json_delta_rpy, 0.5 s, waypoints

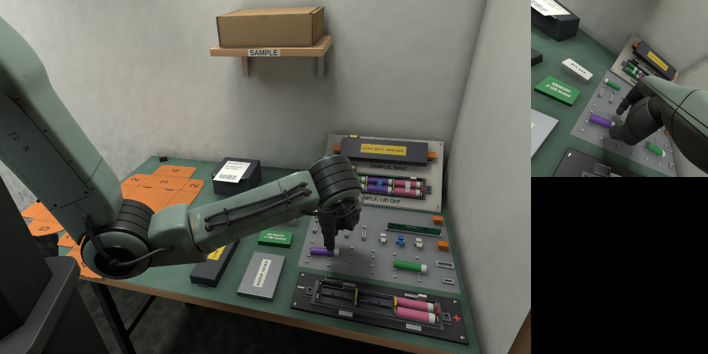R 230 -485 61, 3 -1 -100, 89 -45 3, 15, tips 19 32 149, 21 80 150, 8 52 89, -14 48 80. Base. Camera -344 -315 578, 86 -4 -51, -9 -99 -6

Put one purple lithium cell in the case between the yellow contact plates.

{"arm": {"position": {"x": 9.5, "y": 5.5, "z": -17.9}, "rotation": {"roll": -0.7, "pitch": 0.1, "yaw": 9.0}, "thumb": {"thumb_x": -0.1, "thumb_y": 0.1, "thumb_z": 0.0}, "index": {"index_x": -0.2, "index_y": -0.2, "index_z": -0.1}, "middle": {"middle_x": -0.1, "middle_y": -0.3, "middle_z": 0.3}, "ring": {"ring_x": 0.0, "ring_y": 0.0, "ring_z": 0.1}}}
